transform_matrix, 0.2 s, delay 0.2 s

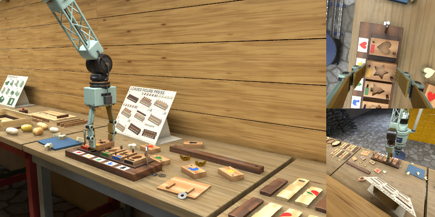R 824 64 924, 0 0 -100, 100 2 0, 91. Base. Camera -4 -1063 1306, 73 66 -17, 67 -74 -1
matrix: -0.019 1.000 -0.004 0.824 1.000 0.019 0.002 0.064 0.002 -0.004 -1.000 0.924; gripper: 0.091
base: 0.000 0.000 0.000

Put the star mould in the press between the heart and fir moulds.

matrix: -0.017 1.000 -0.001 0.824 1.000 0.017 0.002 0.065 0.002 -0.001 -1.000 0.920; gripper: 0.081
